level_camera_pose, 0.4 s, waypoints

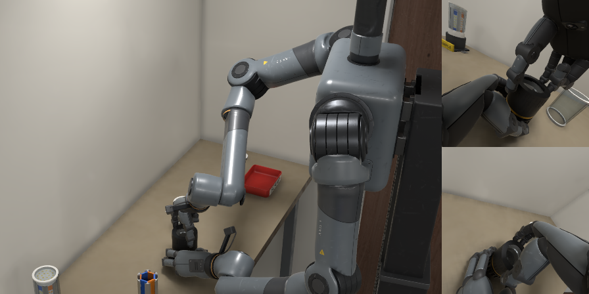R -67 1106 1462, 1 100 -2, -36 2 93, 72, tips 17 3 124, 28 91 125, 6 91 125, -13 40 67. L -66 1174 1456, -16 51 85, 98 0 18, 61, tips 17 -7 124, 27 -84 125, 6 -84 125, -14 -43 56. Camera 1198, 1 50 87, 100 -3 0
R483777616501600498464502593072t500500500i500500500m500500500r500500500 L483794614484551585598500518061t500500500i500500500m500500500r500500500

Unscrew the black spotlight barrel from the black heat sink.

R483776616501600498459502591047t501517499i499491500m500491499r500500498 L483794614484551585598500518046t505460492i499520498m499519496
